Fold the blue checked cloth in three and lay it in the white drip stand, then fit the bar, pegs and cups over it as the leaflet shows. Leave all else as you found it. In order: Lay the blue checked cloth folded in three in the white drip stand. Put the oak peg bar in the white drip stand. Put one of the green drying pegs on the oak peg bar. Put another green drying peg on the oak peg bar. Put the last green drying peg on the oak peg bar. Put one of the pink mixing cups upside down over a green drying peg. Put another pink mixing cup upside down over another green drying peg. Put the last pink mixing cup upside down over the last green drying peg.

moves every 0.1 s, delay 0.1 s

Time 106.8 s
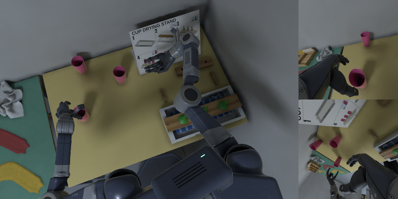C572 R495763379406499465500600495068t515505625i524588625m506588626r490540566l478539560e536723321 L398798331516597517571500429088t515504624i523402625m506402625r490460566l479461559e406748224

L503525500
L504531501
L504529503e505514507
L505527503e503510508
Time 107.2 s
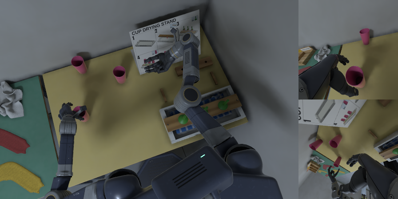C572 R495763379406499465500600495068t515505625i524588625m506588626r490540566l478539560e536723321 L399807331517597517571500429088t515504624i523402625m506402625r490460566l479461559e408754224

R502499499 L505522503e504511507
L504512501
hold
hold
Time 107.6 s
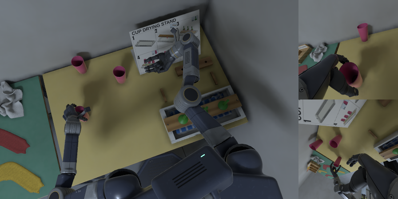C572 R495763379406499465500600495068t515505625i524588625m506588626r490540566l478539560e536723321 L401816333517597517571500429088t515504624i523402625m506402625r490460566l479461559e409758226

hold
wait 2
L500498500
hold
hold
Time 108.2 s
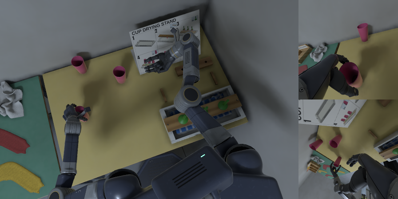C572 R495763379406499465500600495068t515505625i524588625m506588626r490540566l478539560e536723321 L400816333516597517571500429088t515504624i523402625m506402625r490460566l479461559e409758226

hold
Lt500490500i500509500m500508500
Lt500487500i500513500m500512500
Lt500488500i500512500m500512500
Lt500495500m500511500
Lt500499500i500501500m500501500
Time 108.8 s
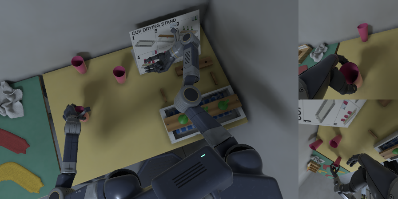C572 R495763379406499465500600495068t515505625i524588625m506588626r490540566l478539560e536723321 L400816333516597517571500429066t515494624i524413625m506413625r490460566l479461559e409758226

Lt500490500i500504500m500502499r500500499l500500499
Lt500481499i500507500m500505499r500500497l501500497
Lt501476498i499510500m500509499
L501490499t502478498i499511500r500500497l501499497
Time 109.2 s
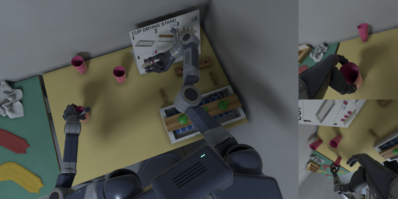C572 R495763379406499465500600495068t515505625i524588625m506588626r490540566l478539560e536723321 L400816333516597517571500429064t515492624i524414625m506414625r490460564l479461558e409758226

R501500499499501500500 L501475499i499513500m500511499r500500497
L503459500500500498500r500500497l500500498
L507447503501500495500r500500497l500500498e489476503
L516448508503499489500e490478506
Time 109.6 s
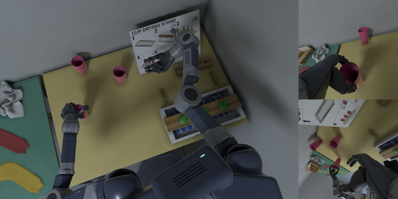C572 R495763380406498466500600494068t515505625i524588625m506588626r490540566l478539560e536723321 L400807333517597517571499429063t515492624i524414626m506414625r490460561l479460555e408754226

L526459514506499481500t502478498i499512499r500499497l500499498e495491508
L533470518508499475500e500505510
L534478519509499473500e503512510
L535482519509499473500r499499499l500499499
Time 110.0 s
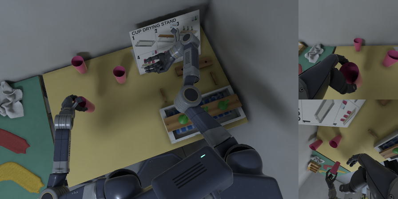C572 R495763379406498466500600494068t515505625i524588625m506588626r490540566l478539560e536723321 L411788339541588524570487430063t515492624i524414626m506414625r491459557l479460552e405749228

L536482519509499473500
L536483519509499473500
L536483519509499474500r500498499l500499499
L536484520509498474500e512523514
